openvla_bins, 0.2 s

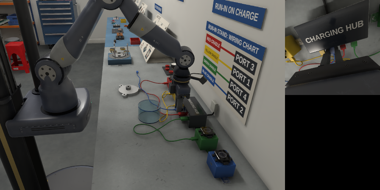R 151 54 929, -2 88 48, 12 48 -87, 16. Base. Camera 1379, 0 -88 -47

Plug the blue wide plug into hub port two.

133 128 129 128 128 128 0 128 128 128
